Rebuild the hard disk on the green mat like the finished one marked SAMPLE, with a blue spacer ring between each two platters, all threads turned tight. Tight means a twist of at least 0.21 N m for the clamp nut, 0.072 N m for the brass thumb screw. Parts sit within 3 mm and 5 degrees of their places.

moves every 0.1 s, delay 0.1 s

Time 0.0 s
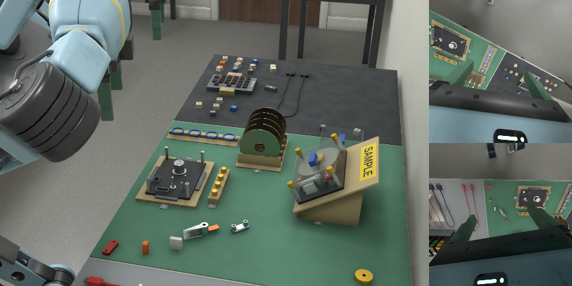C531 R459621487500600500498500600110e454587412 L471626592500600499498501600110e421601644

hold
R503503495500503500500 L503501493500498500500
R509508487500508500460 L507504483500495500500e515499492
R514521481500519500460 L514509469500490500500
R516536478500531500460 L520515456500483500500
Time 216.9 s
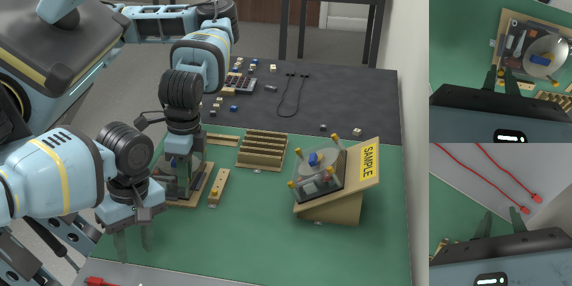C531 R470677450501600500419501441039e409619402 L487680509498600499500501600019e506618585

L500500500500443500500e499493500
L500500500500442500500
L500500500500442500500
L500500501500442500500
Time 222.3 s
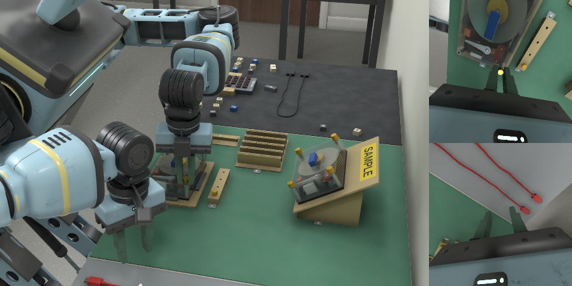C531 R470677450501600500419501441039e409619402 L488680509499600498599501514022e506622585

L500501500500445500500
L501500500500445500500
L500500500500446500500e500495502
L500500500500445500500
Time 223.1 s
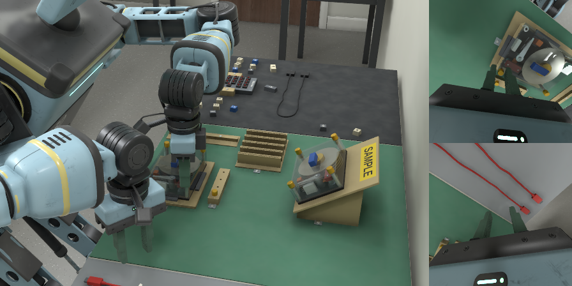C531 R470677450501600500419501441039e409619402 L488680509498600498478501597020e506619585

L500500500500445500500
L500500501500445500500
L501500500500446500500
L500500500500446500500e499492499
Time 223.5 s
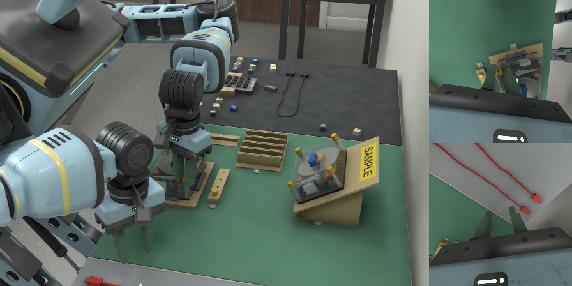C531 R470677450501600500419501441039e409619402 L488680509498600498412499548020e506618585

L500500500500445500500
L500500500500445499500
L500500500500446500500
L500499500500446500500
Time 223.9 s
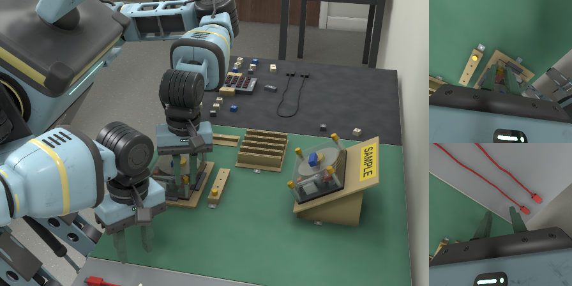C531 R470677450501600500419501441039e409619402 L488680509499600498405498468020e505615585

L501500500500445500500e498492499
L500500500500445500500
L500500500500445500500
L500500500500445499500
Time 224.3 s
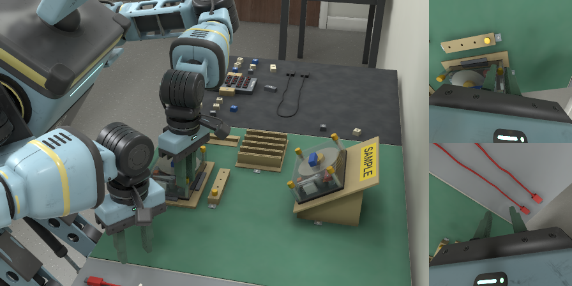C531 R470677450501600500419501441039e409619402 L488680509498600498460498408020e504611584

L500500500500446499500
L500500500500446500500e497489499
L500500500500445500500
L500499500500445500500
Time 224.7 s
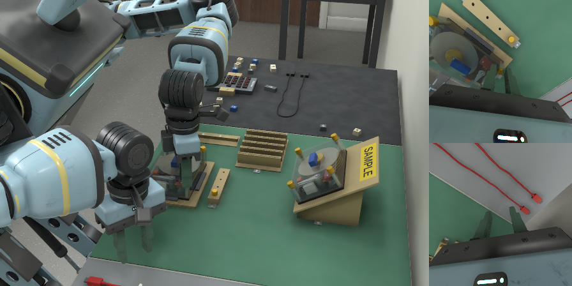C531 R470677450501600500419501441039e409619402 L488680509499600498541499409020e503607583

L500500500500453500481
L500500500500493500500
L500500500500536500500
L500500500500556500500
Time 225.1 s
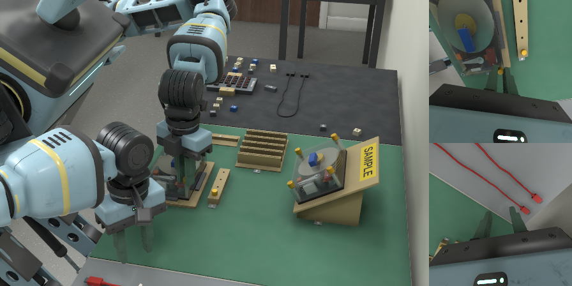C531 R470677450501600500419501441039e409619402 L488680509499600499569500427012e503607583

L500500500500559500500e503508503
L500500500500559500500
L500500500500559500500
L500500499500559500500
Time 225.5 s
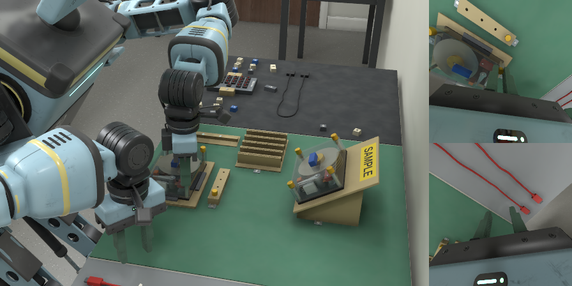C531 R470677450501600500419501441039e409619402 L488680509499600498486498401011e504611584

L500500499500558500500
L499500499500559500500e501506499
L499500499500559500500
L499500499500558501500
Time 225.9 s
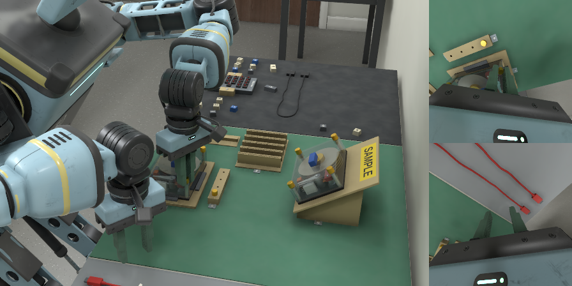C531 R470677450501600500419501441039e409619402 L488680509499600498414498449012e505614585

L499501499500557501500
L499501499500557500500e501504499
L499500499500556500500
L498501499500556501500
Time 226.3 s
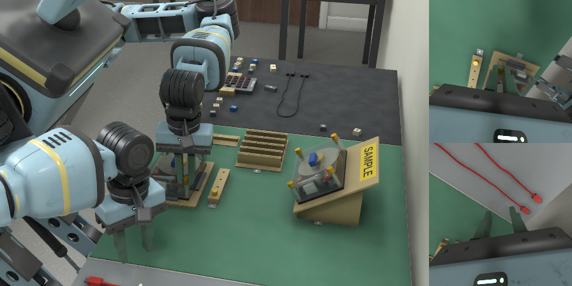C531 R470677450501600500419501441039e409619402 L488680509499600498405499532012e505617585

L498501499500556501500
L498501499500557501500
L498501499500556501500e500502499
L498501499500556500500
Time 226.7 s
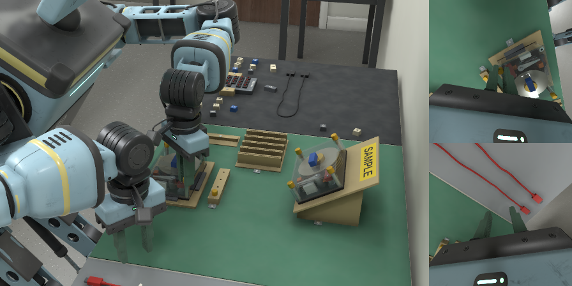C531 R470677450501600500419501441039e409619402 L488680509499600498462501592012e506619585

L498501499500556500500
L498501499501556501500
L498501499501557501500
L498501500500556501500
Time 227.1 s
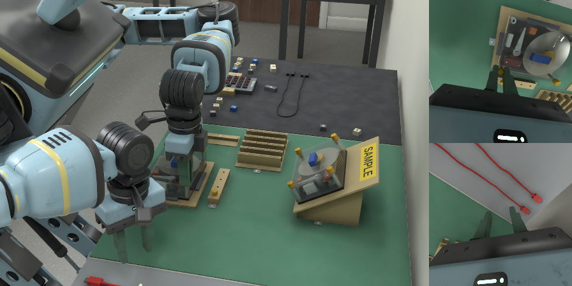C531 R470677450501600500419501441039e409619402 L488680509499600499544502590012e506621585

L498501500500556500500
L498501500500557500500e500500500
L498501500501557500500
L498501500501549500500
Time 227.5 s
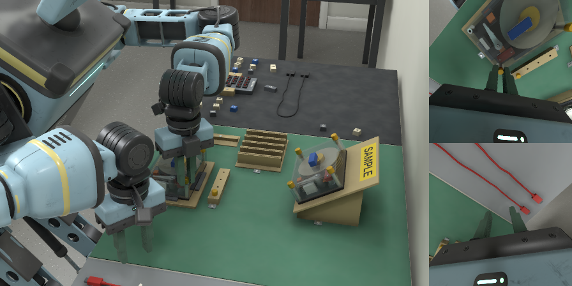C531 R470677450501600500419501441039e409619402 L488680509499600498597501525012e506622585

L498500500501528501500
L498500500500509501500
L499500500500501500500
hold
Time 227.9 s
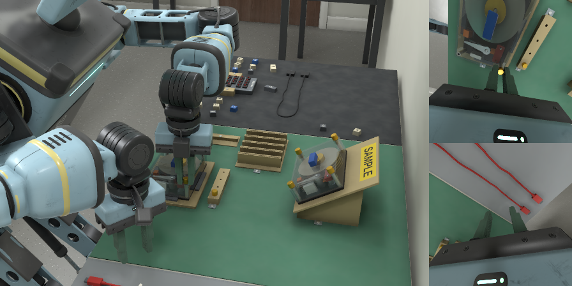C531 R470677450501600500419501441039e409619402 L488680509499600498599501490012e506623585

L499500500500492500510
L499500500500471500508
L499500500500452500500
L500500500500445500500
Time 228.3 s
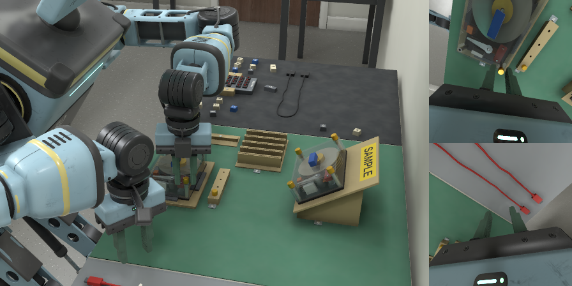C531 R470677450501600500419501441039e409619402 L488680509499600499598501519020e506623585

L500501500500444500500e500496501
L500501500500444500500
L500500500500444500500
L500499500500445500500
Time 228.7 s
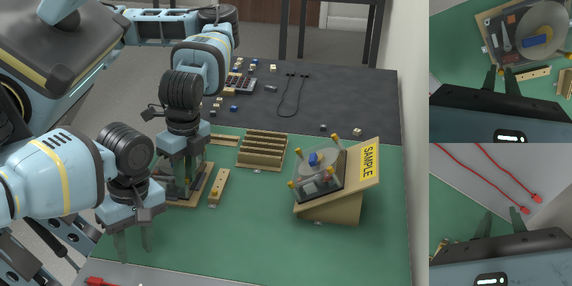C531 R470677450501600500419501441039e409619402 L488681509499600499550502586020e506621584

L500500500500444500500
L500500500499443500500e499492500
L500500500499444499500
L500500500500444500500
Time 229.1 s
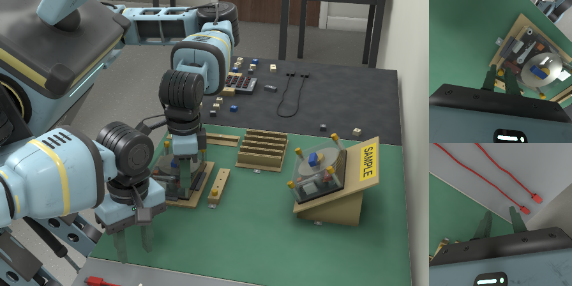C531 R470677450501600500419501441039e409619402 L488680509498600498468501595020e506618585

L500501500500444500500
L501500500500444500500
L500500500500444500500
L500500500500444500500
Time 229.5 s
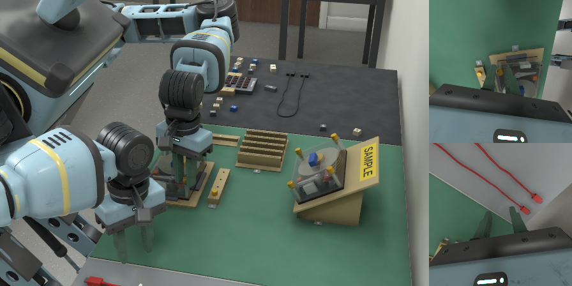C531 R470677450501600500419501441039e409619402 L488681509498600498407499538020e505617585

L500500500500444500500e498491500
L500499500500443500500
L500499500500442499500
L500500500500442499500
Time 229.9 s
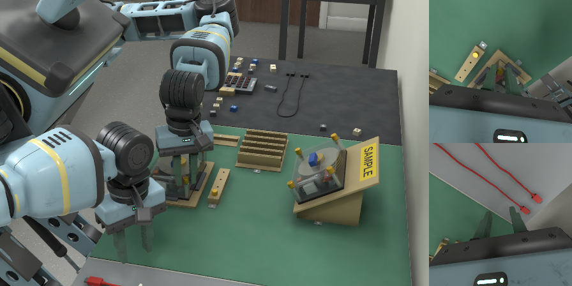C531 R470677450501600500419501441039e409619402 L488680509498600498411498454020e505614584

L500500500500441500500
L500500500500441500500
L500500500500442500500e497489499
L500500500500442500500
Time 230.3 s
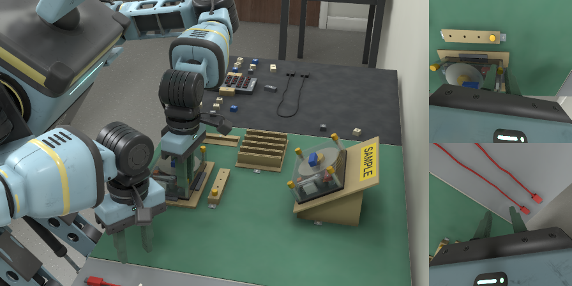C531 R470677450501600500419501441039e409619402 L488680509499600498480498402020e504611584

L500500500500441500500
L500500500500441500500
L500500500500441500500
L500500501500464500480
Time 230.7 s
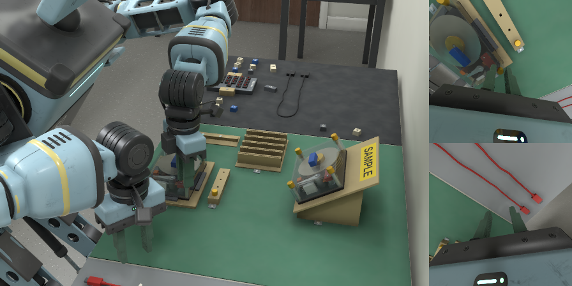C531 R470677450501600500419501441039e409619402 L487681509498600498564500423020e503607583

L501499500500511500500
L500500500500546500500
L500500500500558500500e503508502
L500500500500559500500
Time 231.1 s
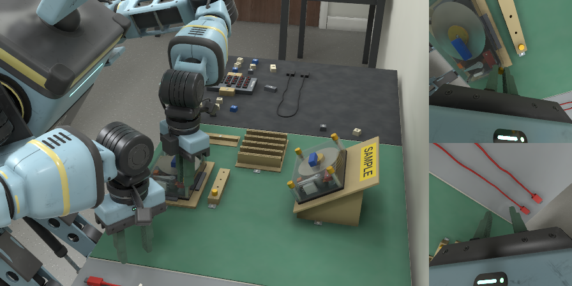C531 R470677450501600500419501441039e409619402 L488680509499600498543499410012e503609584

L500500500500559500500
L500500500500559500500
L500500499500559500500
L500500499500558500500e501505500
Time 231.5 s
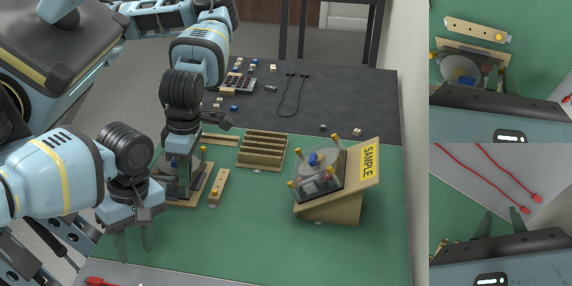C531 R470677450501600500419501441039e409619402 L488680509499600498456498410012e505613584

L499500499500559500500
L499500499500559500500
L499500499500558501500
L499500499500557501500
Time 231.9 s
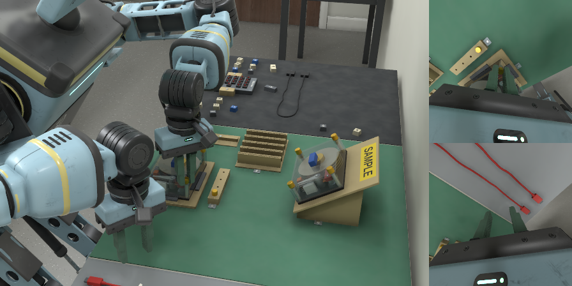C531 R470677450501600500419501441039e409619402 L488680509499600499403499477012e505616585

L499500499500556501500
L498500499500556501500e500503498
L498500499500556501500
L498500499500556501500
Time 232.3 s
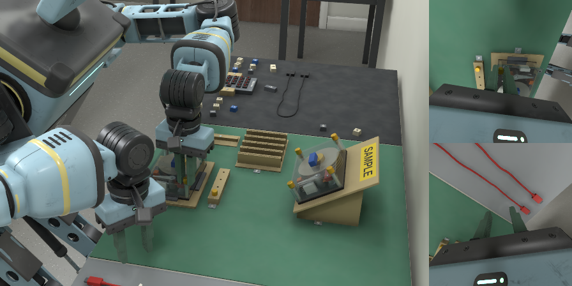C531 R470677450501600500419501441039e409619402 L488680509499600499419500558012e506618585

L498500499500556501500
L498500499500557501500
L498500499500557501500e500502499
L498500499500557501500
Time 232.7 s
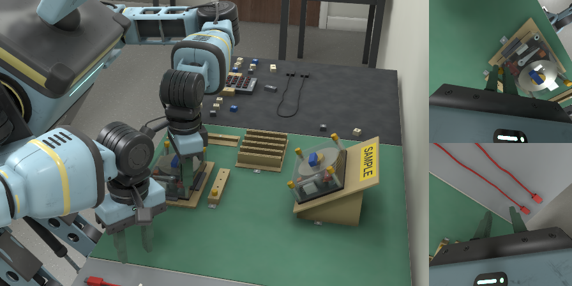C531 R470677450501600500419501441039e409619402 L488681509499600499490501600012e506620585

L498500499500556501500
L498500500500555500500
L498500500500556500500
L498500500501557501500e500501500
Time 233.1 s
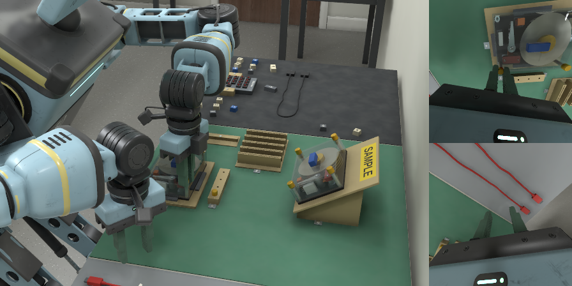C531 R470677450501600500419501441039e409619402 L488681509499600498569502573012e506623585

L498500500501556500500
L498500500501556500500
L498500500500541500500
L498500500500519500500
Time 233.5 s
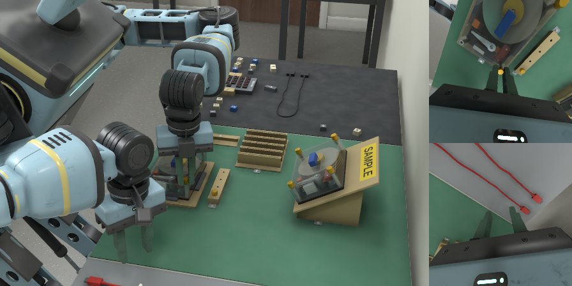C531 R470677450501600500419501441039e409619402 L488681509499600498600501499011e506623585

hold
hold
L499500500500476500510
L499500500500452500508
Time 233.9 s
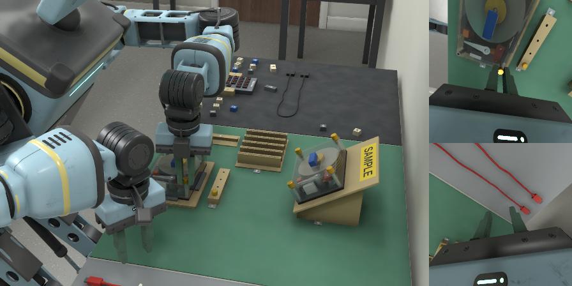C531 R470677450501600500419501441039e409619402 L488681509499600498600501495012e506624585

L499500500500443500500e499494498
L500500500500443500500
L500500500500443500500
L500500500500443500500
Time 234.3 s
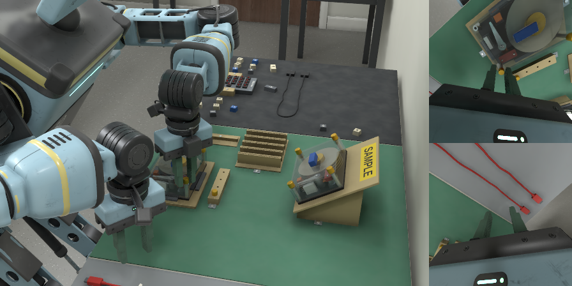C531 R470677450501600500419501441039e409619402 L488681509499600499570502571019e506622585

L500500500500443500500
L500500500500443500500
L500500500500443500500e500494502
L500500500500443500500
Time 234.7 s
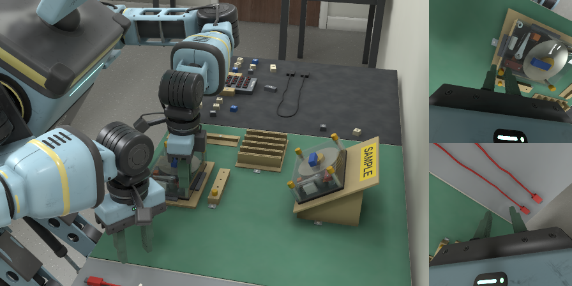C531 R470677450501600500419501441039e409619402 L488681509498600499491501600019e506620585

L500500501500443500500
L500500500500443500500
L500500500500444499500
L500500500500443499500
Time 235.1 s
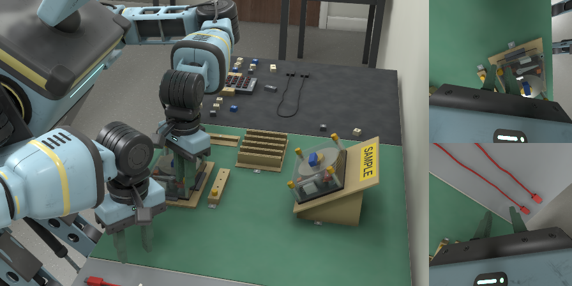C531 R470677450501600500419501441039e409620402 L488681509498600499418499557019e506618585

L500500500500443500500e499492500
L500500500500444500500
L500500500500443500500
L500501500500443500500
